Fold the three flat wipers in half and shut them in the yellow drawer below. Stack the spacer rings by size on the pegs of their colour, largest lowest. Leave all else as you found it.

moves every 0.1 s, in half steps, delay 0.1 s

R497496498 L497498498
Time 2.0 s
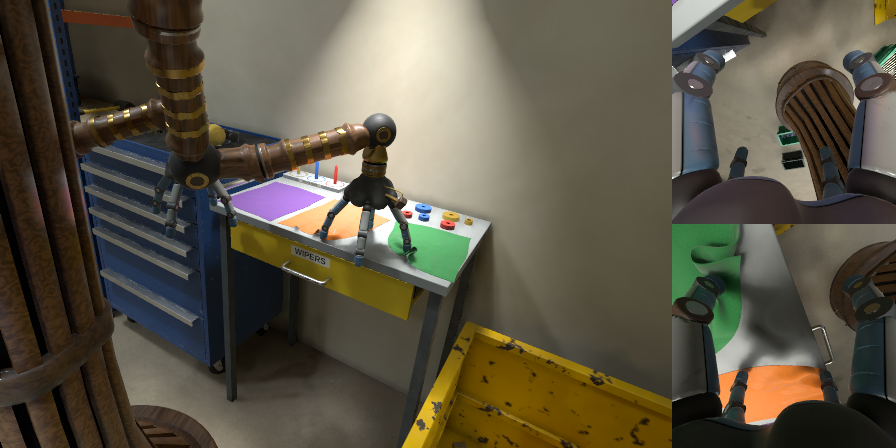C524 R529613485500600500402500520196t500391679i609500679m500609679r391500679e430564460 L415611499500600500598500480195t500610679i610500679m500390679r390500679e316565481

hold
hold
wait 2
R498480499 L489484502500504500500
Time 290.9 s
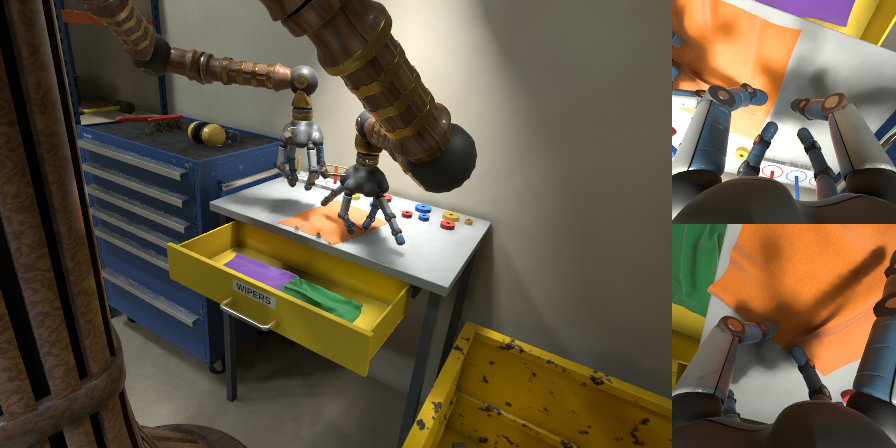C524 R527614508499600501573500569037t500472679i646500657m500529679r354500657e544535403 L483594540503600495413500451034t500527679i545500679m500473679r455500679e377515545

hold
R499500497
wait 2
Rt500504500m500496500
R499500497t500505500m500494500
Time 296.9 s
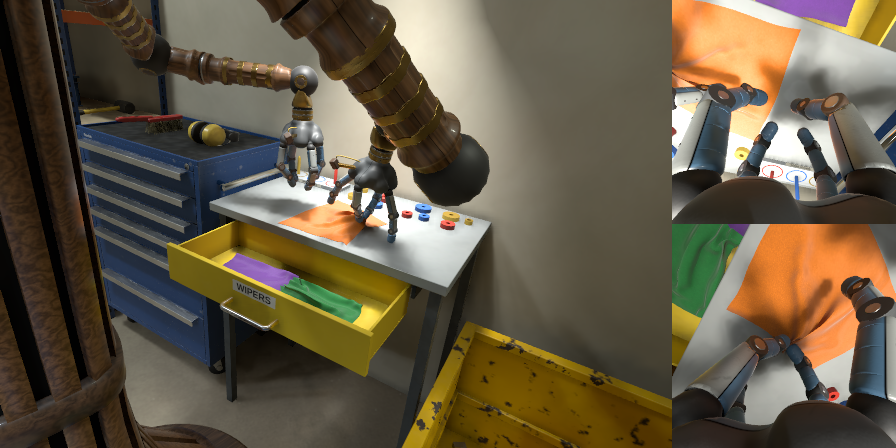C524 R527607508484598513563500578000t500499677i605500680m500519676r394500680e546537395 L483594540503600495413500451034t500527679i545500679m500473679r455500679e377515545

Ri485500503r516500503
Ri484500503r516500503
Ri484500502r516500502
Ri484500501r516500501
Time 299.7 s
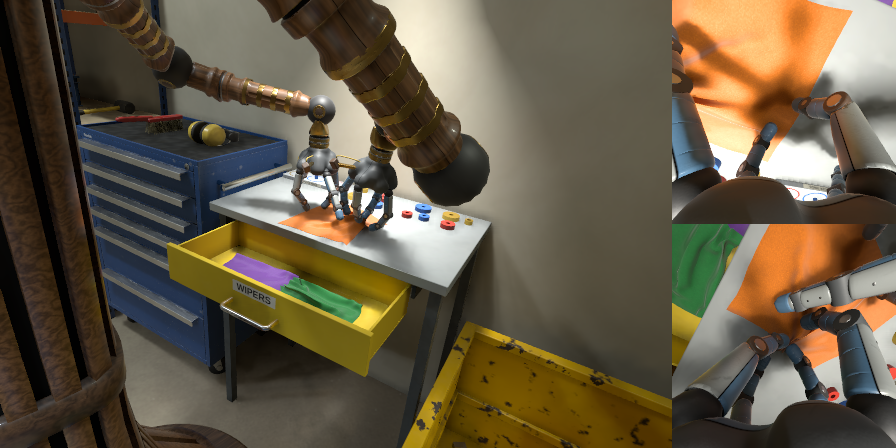C524 R527607508484598513563500578000t500498678i545500679m500517676r456500679e546537395 L495613539501600498413500451039t500529679i646500657m500471679r354500657e391522541

L499498497
hold
L499498497502500501500
hold
L501500498
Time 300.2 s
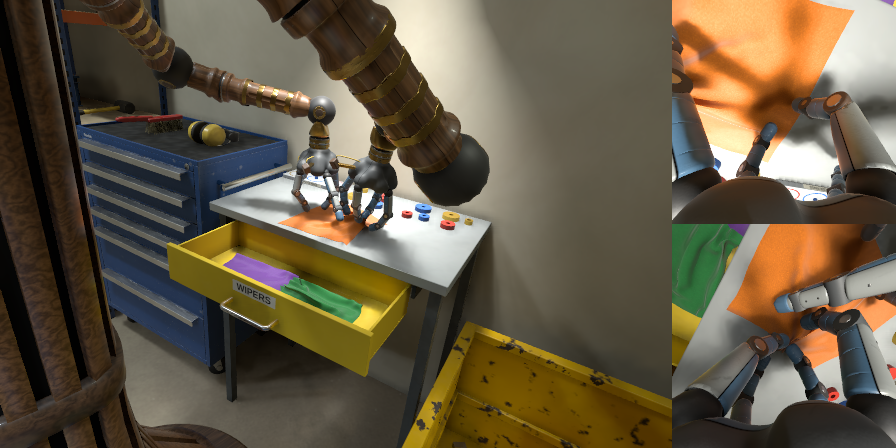C524 R527607508484598513563500578000t500498678i545500679m500517676r456500679e546537395 L495613539501600498413500451039t500529679i646500657m500471679r354500657e392522541

L499502497
L499502497
hold
L499500497
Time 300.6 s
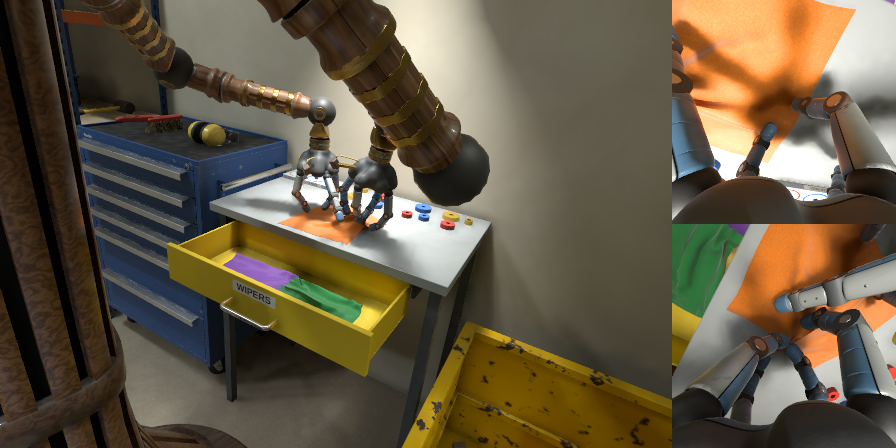C524 R527607508484598513563500578000t500498678i545500679m500517676r456500679e546537395 L495614539501600499413500451039t500529679i646500657m500471679r354500657e392522541

L499502497
L499502497
L499502497
hold
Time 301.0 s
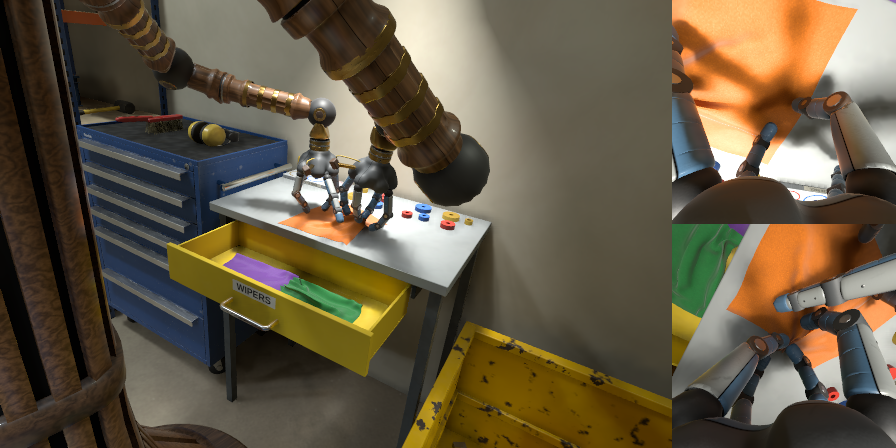C524 R527607508484598513563500578000t500498678i545500679m500517676r456500679e546537395 L495614539501600499413500451039t500529679i646500657m500471679r354500657e392522541

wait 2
L499502497t500495500m500505500
hold
Lt500500499m500506500
L501502498t500501499m500506499
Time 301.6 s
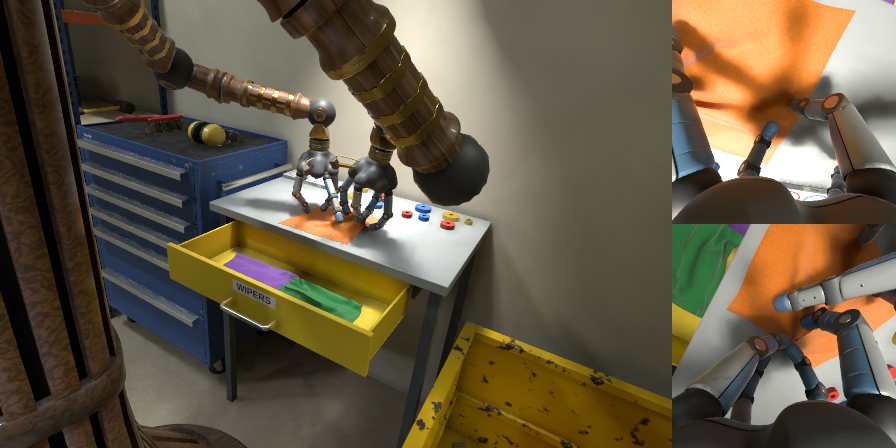C524 R527607508484598513563500578000t500498678i545500679m500517676r456500679e546537395 L495614538500600498413499451033t500527679i646500657m500475679r354500657e392523540

Lm500506500
Lm500506500
Lm500506499
Lt500491496i497500502m500514492r503500502
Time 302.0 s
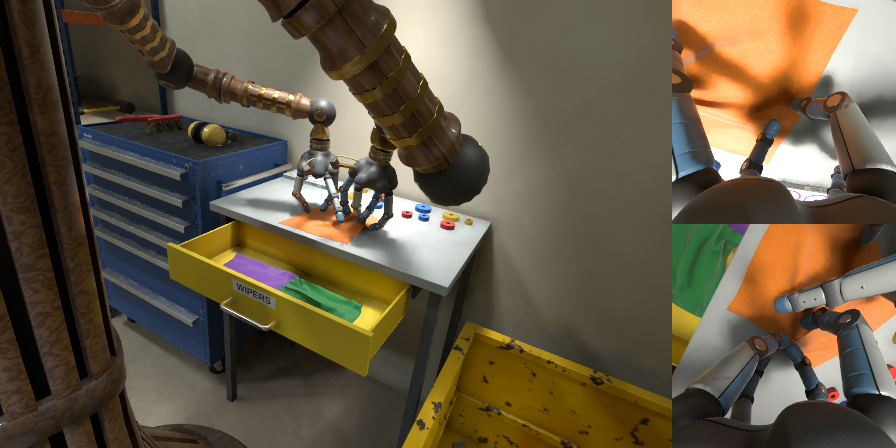C524 R527607508484598513563500578000t500498678i545500679m500517676r456500679e546537395 L495614539501600499413500451030t500528679i646500657m500479680r354500657e392523540

Lt500482491i493500506m500526483r506500505
L498500499t500476487i492500506m500531477r508500506
L498500499t500484491i492500506m500521485r508500506
L499500497t500490494i492500506m500513491r508500506
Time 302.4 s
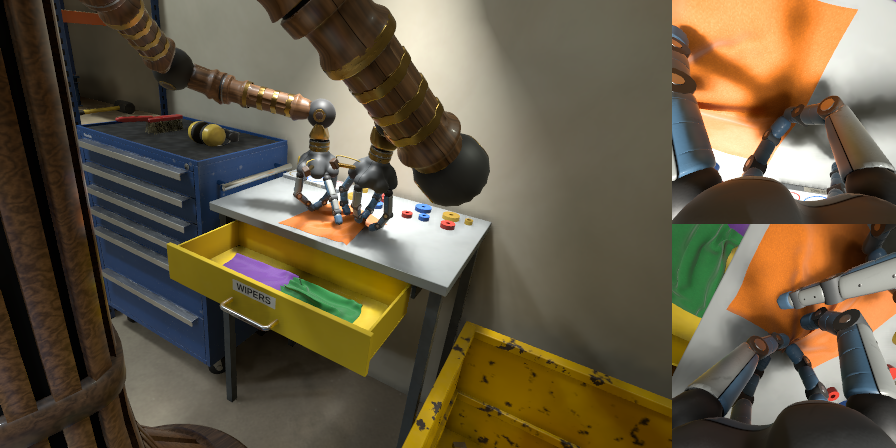C524 R527607508484598513563500578000t500498678i545500679m500517676r456500679e546537395 L495615539501600499413500451000t500513671i639500663m500500667r361500663e392523540

L499498497t500509507i508500494m500486512r492500494
Lt500505506m500487511
Lt500498505m500489510
Lt500489502i504500497m500499503
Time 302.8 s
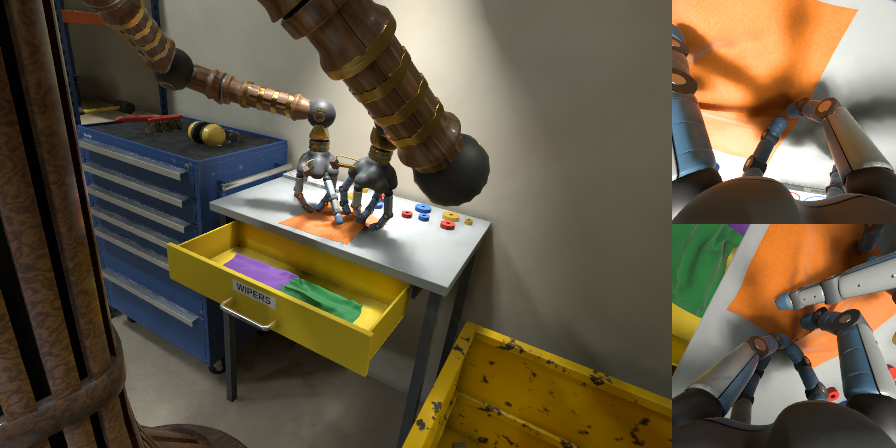C524 R527607508484598513563500578000t500498678i545500679m500517676r456500679e546537395 L495615539501600499413500451008t500518677i644500660m500490677r356500659e392523540

Lt500493501m500503501
Lt500497499m500505500
Lm500506501
L503500499m500506502
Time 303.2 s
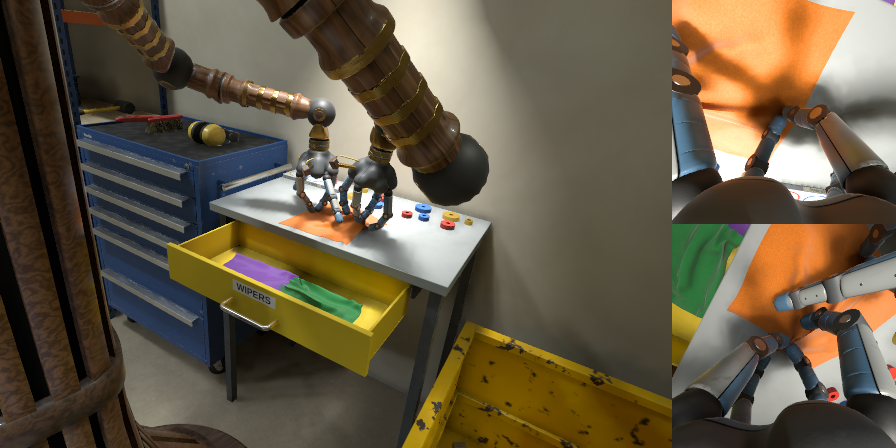C524 R527607508484598513563500578000t500498678i545500679m500517676r456500679e546537395 L495614538500600498413500451000t500511679i645500658m500492679r354500658e392523540

L501494498t500499499m500507500
L499492497t500488494i499500501m500514489r502500501
L501492498t500478487i495500504m501527477r505500505
Lt500473482i491500507m500533469r508500506
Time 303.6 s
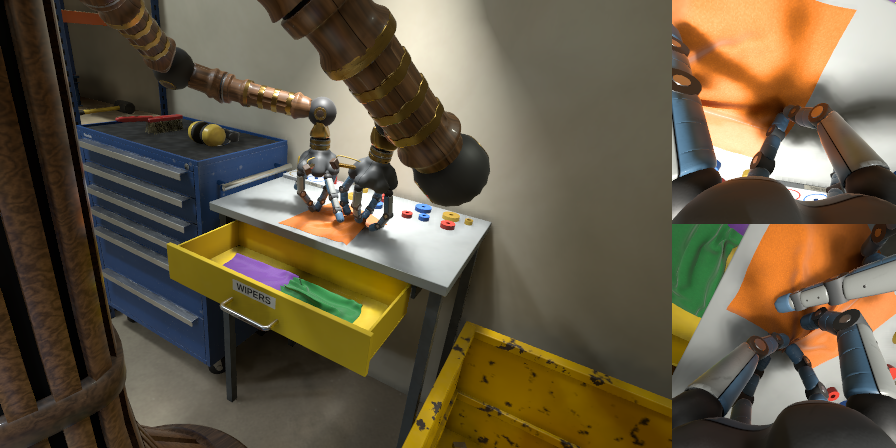C524 R527607508484598513563500578000t500498678i545500679m500517676r456500679e546537395 L495613539501600498413500451000t500511679i644500659m500497680r356500659e392522541

Li492500507m500534471r508500506
Lt500477484i492500506r508500506
Lt500479485i494500504m501533473r506500504
Lt500490491i500500499m501516486r500501500
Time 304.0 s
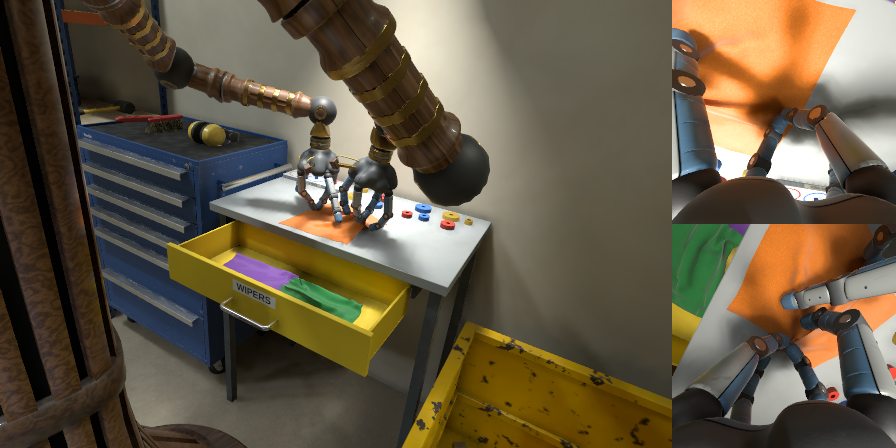C524 R527607508484598513563500578000t500498678i545500679m500517676r456500679e546537395 L496613539501600499413500451000t500508678i634500667m499496679r365500666e392522541

Lt500510499i509500493m501491497r492500494
Lt500519502i514500489m500475501r488500491
Lt500517501m500473502r490500492
Lt500515502m500480503
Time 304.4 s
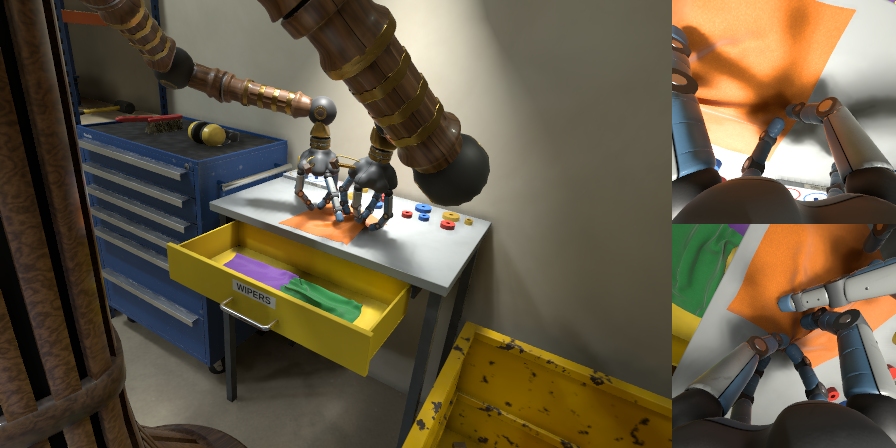C524 R527607508484598513563500578000t500498678i545500679m500517676r456500679e546537395 L495613539501600499413500451009t500517677i641500662m500488676r360500662e392522541

hold
Lt500504501
Lm500500501
Lm500501500
hold
Lt500499500
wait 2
L499500497
L499504497
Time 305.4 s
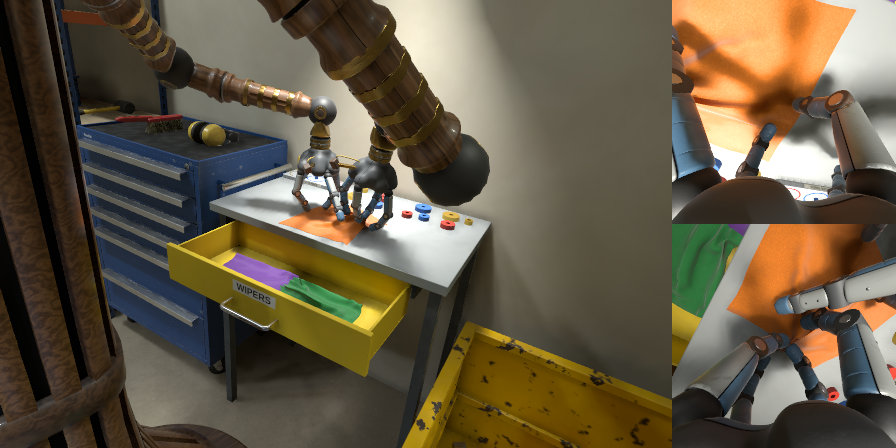C524 R527607508484598513563500578000t500498678i545500679m500517676r456500679e546537395 L495613539501600499413500451042t500531678i646500658m500469679r354500658e392522541

L499504497
L499504497
L499504497
hold
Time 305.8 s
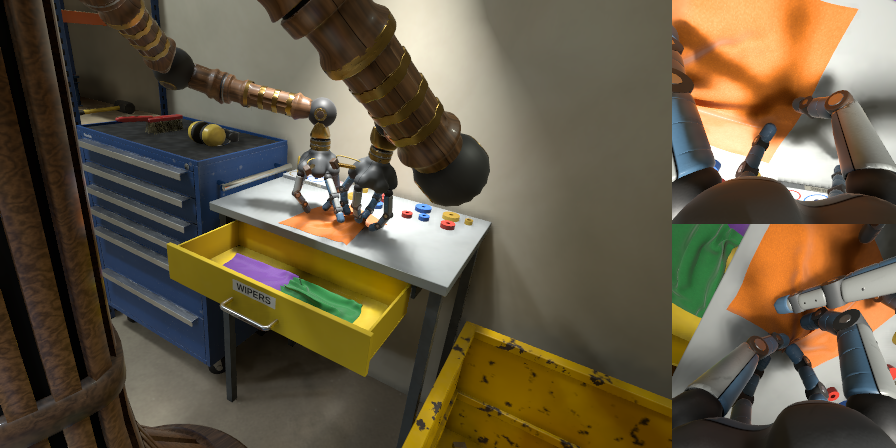C524 R527607508484598513563500578000t500498678i545500679m500517676r456500679e546537395 L496614539501600499413500451042t500530678i646500658m500469679r354500658e393523540

L498502496
Lm500501500
Lt500500501
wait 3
L499502497
Lm500502500
hold
hold
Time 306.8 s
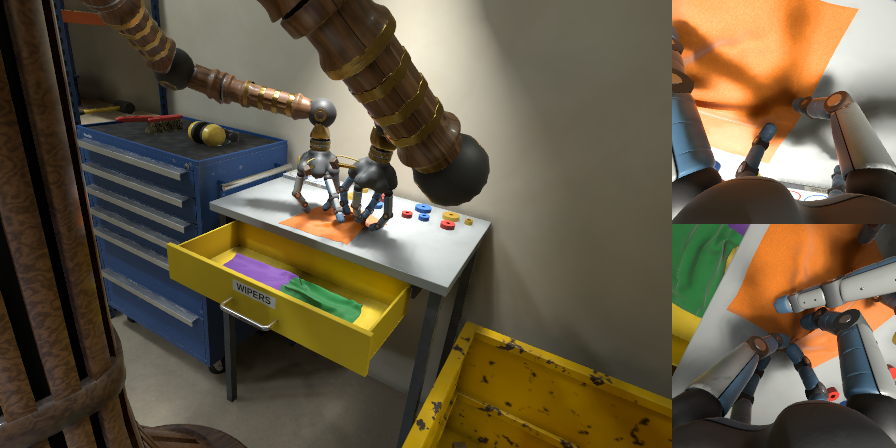C524 R527607508484598513563500578000t500498678i545500679m500517676r456500679e546537395 L495614539501600499413500451040t500530679i646500658m500470679r354500658e393523540

Lm500502499
hold
Lt500501500
L499500497
Lt500497500m500503500
L499502497t500496500m500504500
Lt500495500m500504500
Lt500501500m500504500
L501500498m500504500
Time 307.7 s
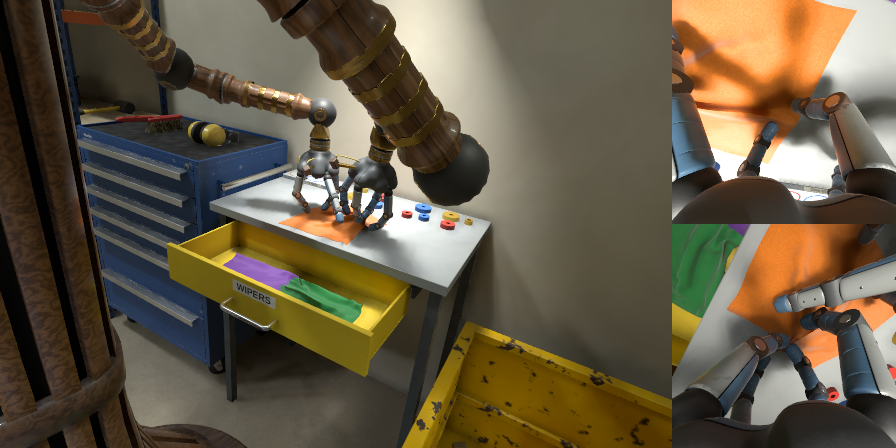C524 R527607508484598513563500578000t500498678i545500679m500517676r456500679e546537395 L495614538500600498413499451034t500528679i646500658m500474679r354500658e393523540

L503502499m500505500
Lm500505500
L499502497t500499500m500505500
Lt500499500m500505500
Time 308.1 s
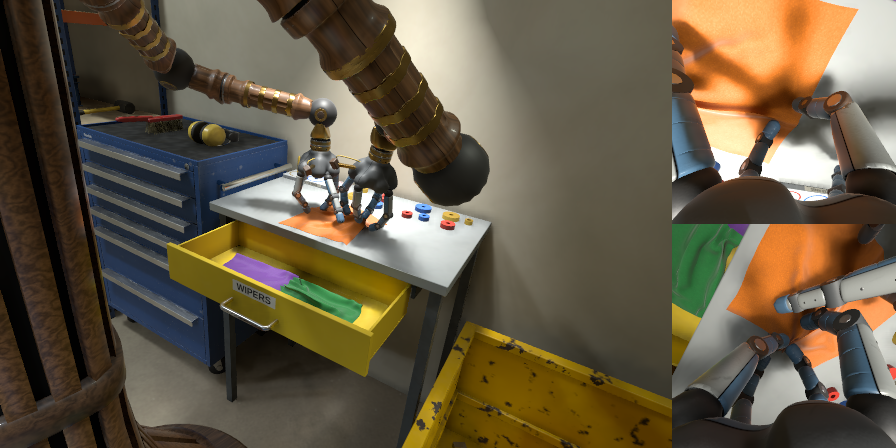C524 R527607508484598513563500578000t500498678i545500679m500517676r456500679e546537395 L495614539500600498413499451032t500530679i646500658m500478679r354500658e393523540

Lm500506500
Lt500492497i499500501m500510495r501500501
Lt500483492i493500506m500524486r507500506
Lt500476487m500533476
